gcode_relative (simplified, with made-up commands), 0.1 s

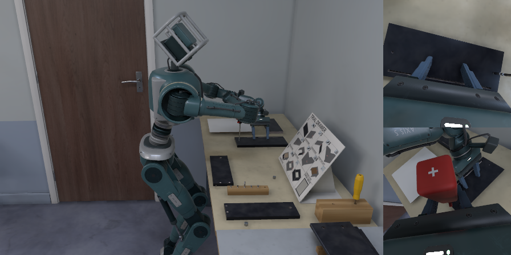R 387 228 177, 40 61 -69, 84 -55 0, 42. L 519 241 31, 1 -51 -86, -100 -1 0, 70. Base. Camera 79 -1617 829, 1 93 -36, 100 -2 -1

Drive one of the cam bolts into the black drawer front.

T1 G91 G1 X-0.2 Y0.1 Z-1.0 A0.0 B0.0 C0.0 S32.0
T2 G91 G1 X0.0 Y0.0 Z0.0 A0.0 B0.0 C0.0 S70.0
